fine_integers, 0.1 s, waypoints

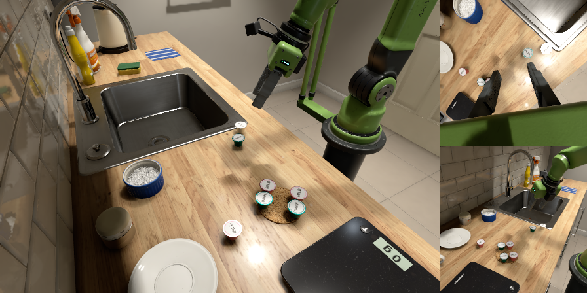R 292 -73 173, 36 -18 -92, -56 -83 -6, 52. Camera 591 347 457, -33 -69 -64, -89 45 -2
29229,-7331,17345,28776,-8954,6253,5208

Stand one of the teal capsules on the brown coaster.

30125,-12257,8345,28156,-10329,4871,5207
